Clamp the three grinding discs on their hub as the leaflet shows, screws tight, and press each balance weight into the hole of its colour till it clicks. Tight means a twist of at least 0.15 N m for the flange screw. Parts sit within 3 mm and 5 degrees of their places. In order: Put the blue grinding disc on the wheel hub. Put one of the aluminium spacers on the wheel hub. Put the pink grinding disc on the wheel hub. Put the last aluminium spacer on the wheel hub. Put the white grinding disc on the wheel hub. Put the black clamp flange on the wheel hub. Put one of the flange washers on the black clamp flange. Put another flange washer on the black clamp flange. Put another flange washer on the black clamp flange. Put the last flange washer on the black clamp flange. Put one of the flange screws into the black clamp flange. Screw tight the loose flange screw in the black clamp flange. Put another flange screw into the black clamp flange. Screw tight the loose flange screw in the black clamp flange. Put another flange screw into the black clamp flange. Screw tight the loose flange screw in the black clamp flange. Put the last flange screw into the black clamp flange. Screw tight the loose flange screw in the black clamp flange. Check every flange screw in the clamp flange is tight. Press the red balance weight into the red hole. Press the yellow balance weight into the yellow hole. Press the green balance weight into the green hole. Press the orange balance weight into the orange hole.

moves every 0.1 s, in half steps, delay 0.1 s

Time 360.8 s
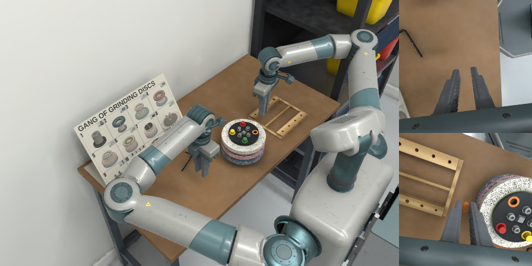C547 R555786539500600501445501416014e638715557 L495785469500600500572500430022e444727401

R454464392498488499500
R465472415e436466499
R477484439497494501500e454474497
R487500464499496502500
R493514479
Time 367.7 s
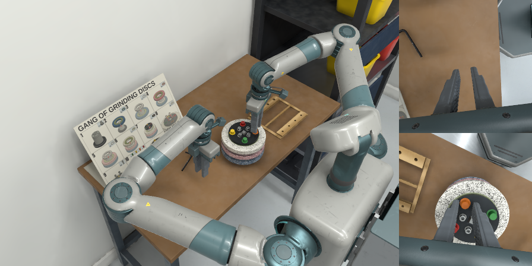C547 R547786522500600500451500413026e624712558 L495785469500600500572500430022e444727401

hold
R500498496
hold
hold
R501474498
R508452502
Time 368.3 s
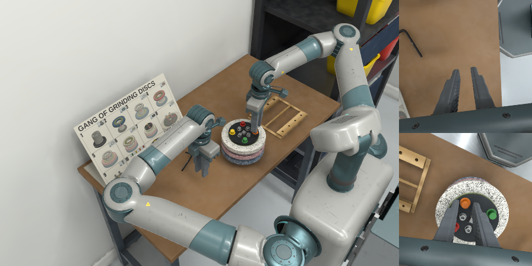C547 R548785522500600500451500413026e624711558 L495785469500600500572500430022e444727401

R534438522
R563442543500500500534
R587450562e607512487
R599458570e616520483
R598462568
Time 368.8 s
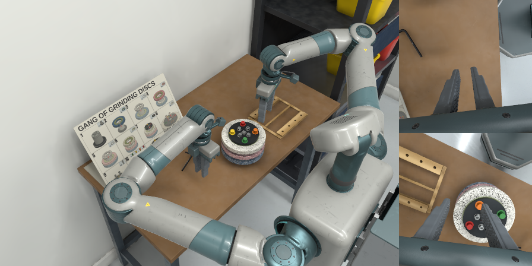C547 R560773532499600500451500413060e642711555 L495785469500600500572500430022e444727401

R592466562
R572472548
R552480535
R529488519
hold
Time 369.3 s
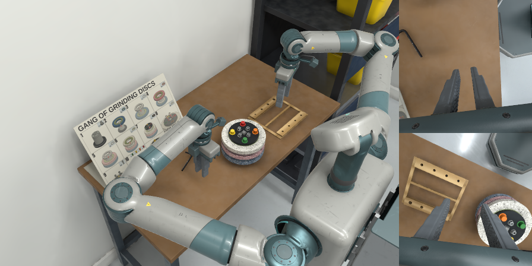C547 R575768543499600500451499413060e658717552 L495785469500600500572500430022e444727401

hold
hold
hold
hold
hold
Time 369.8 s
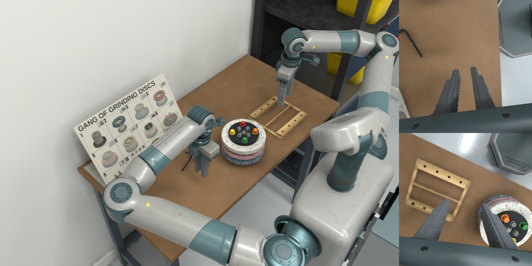C547 R575768543500600500451500413060e658717552 L495785469500600500572500430022e444727401

hold
hold
hold
hold
hold
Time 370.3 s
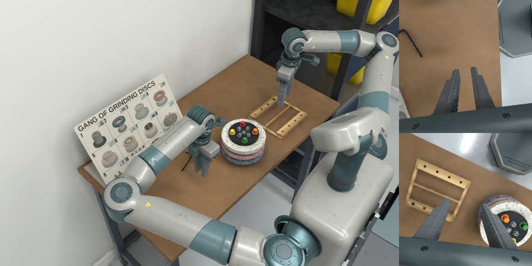C547 R575768543500600500451500413060e658717552 L495785469500600500572500430022e444727401

done
